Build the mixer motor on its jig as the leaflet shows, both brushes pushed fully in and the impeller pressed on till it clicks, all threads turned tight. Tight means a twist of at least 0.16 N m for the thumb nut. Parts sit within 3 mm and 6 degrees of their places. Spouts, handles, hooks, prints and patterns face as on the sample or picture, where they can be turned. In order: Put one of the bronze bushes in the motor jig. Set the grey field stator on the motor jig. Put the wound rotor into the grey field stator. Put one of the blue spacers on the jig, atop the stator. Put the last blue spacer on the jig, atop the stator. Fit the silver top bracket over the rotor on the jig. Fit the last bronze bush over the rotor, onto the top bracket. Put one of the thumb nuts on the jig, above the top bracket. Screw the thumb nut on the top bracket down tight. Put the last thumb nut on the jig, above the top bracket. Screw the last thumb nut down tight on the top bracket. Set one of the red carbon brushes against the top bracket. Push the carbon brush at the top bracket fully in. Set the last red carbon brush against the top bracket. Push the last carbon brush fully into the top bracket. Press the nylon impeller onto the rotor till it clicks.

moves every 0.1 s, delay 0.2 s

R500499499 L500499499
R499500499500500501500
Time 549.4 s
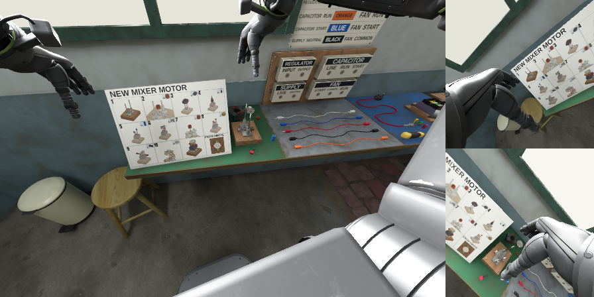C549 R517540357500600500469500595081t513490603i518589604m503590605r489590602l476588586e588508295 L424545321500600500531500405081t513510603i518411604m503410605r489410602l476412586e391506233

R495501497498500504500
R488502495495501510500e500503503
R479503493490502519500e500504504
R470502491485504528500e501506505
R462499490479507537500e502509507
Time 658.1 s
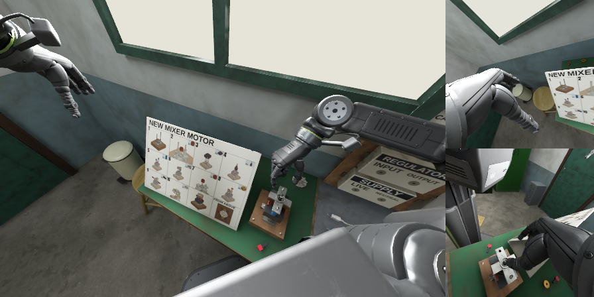C549 R541588298504594466401500489029t513511604i513567605m505537563r492534555l482533550e621554275 L423545321500600500531500405081t513510603i518411604m503410605r489410602l476412586e391505234

R459456526514514504500
R452462525513513502500
R447468523512512499500e470468546
R442473521511511497500
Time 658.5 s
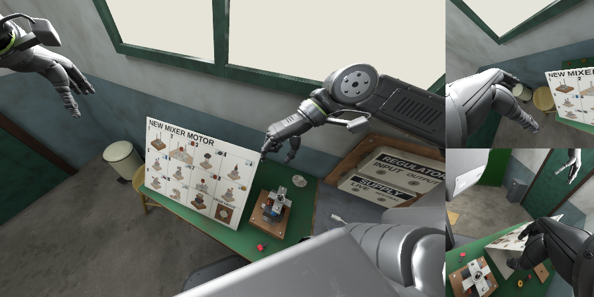C549 R530573307495598482400496504029t513511604i513567605m505537563r492534555l482533550e616550284 L423545321500600500531500405081t513510603i518411604m503410605r489410602l476412586e391505234

R441477520509510495500
R443481518508508494500
R451485514506506494500
R463490510504504495500
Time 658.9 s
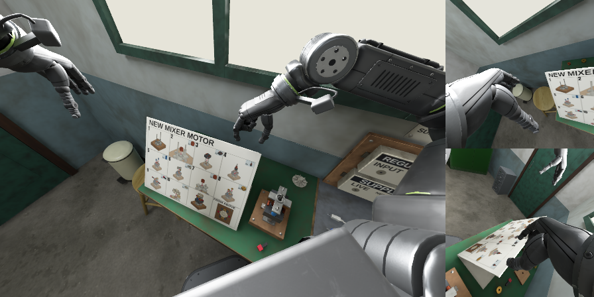C549 R512565315498600493401499516029t513511604i513567605m505537563r492534555l482533550e603538299 L423545321500600500531500405081t513510603i518411604m503410605r489410602l476412586e391505234

R476494506
R488497502
R496498500501501500500
R499499499
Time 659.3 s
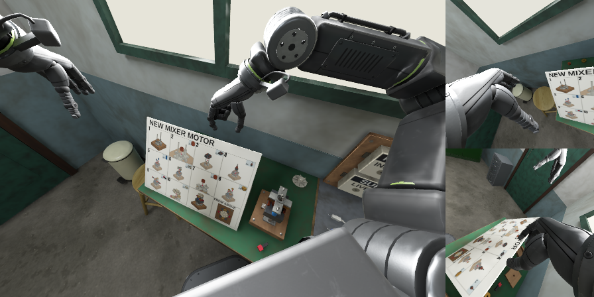C549 R501562319504600497402504520029t513511604i513567605m505537563r492534555l482533550e594531306 L424545321500600500531500405081t513510603i518411604m503410605r489410602l476412586e391505233

hold
hold
R500500499
hold
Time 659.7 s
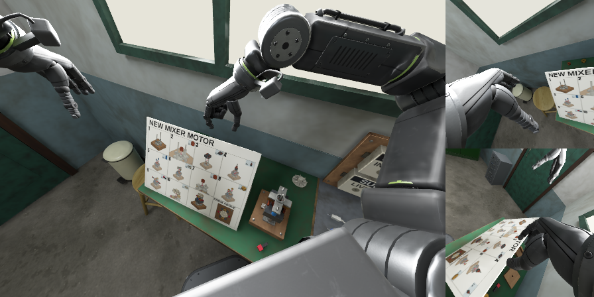C549 R500561319504600497402504521029t513511604i513567605m505537563r492534555l482533550e593531306 L424545321500600500531500405081t513510603i518411604m503410605r489410602l476412586e391505233

B501502498
B505508492
B511517483
B516527474
B521535467
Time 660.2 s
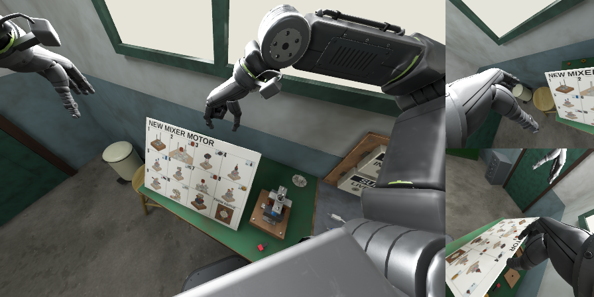C549 R500561319503600497402504521029t513511604i513567605m505537563r492534555l482533550e591531307 L423545321500600500531500405081t513510603i518411604m503410605r489410602l476412586e389505235

B526541460
B530547454
B533551449
B536554446
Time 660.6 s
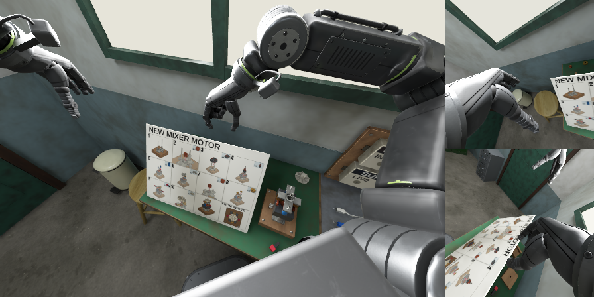C549 R500561319504600497402504521029t513511604i513567605m505537563r492534555l482533550e592531306 L423545322500600500531500405081t513510603i518411604m503410605r489410602l476412586e388506237

B537555444
B537556444
B536555446
B534552448
